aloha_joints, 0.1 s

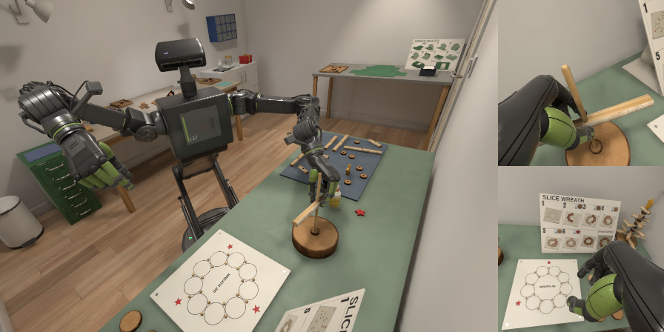R joints -20 130 29 87 139 -52 21, 521 -299 377, 1 43 -90, 100 -1 1, 18, tips 15 23 124, 15 70 125, 6 43 75, -10 40 66, -21 39 60. L joints 89 42 -84 88 58 -56 77, 652 163 176, 20 -38 -90, -96 -27 -10, 8, tips 15 -29 125, 15 -60 126, 7 -44 67, -10 -41 60, -22 -40 55. Torso joints 316. Base. Camera 1044 -236 671, -76 35 -55, 47 88 -9
[1.546, 0.734, -1.463, 1.532, 1.005, -0.983, 1.345, 0.08, 0.015, -0.029, 0.125, 0.015, -0.060, 0.126, 0.007, -0.044, 0.067, -0.010, -0.041, 0.060, -0.022, -0.040, 0.055, -0.342, 2.266, 0.508, 1.510, 2.424, -0.915, 0.360, 0.19, 0.015, 0.023, 0.124, 0.015, 0.070, 0.125, 0.006, 0.043, 0.075, -0.010, 0.040, 0.066, -0.021, 0.039, 0.060, 0.316, 0.000, 0.000, 0.000]

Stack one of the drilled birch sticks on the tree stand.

[1.459, 0.732, -1.475, 1.529, 0.918, -0.920, 1.391, 0.00, 0.016, -0.036, 0.124, 0.016, -0.052, 0.124, 0.007, -0.044, 0.067, -0.010, -0.041, 0.060, -0.021, -0.040, 0.055, -0.342, 2.268, 0.510, 1.507, 2.425, -0.917, 0.359, 0.19, 0.015, 0.024, 0.124, 0.015, 0.070, 0.125, 0.006, 0.043, 0.075, -0.010, 0.040, 0.066, -0.021, 0.039, 0.060, 0.316, 0.000, 0.000, 0.000]
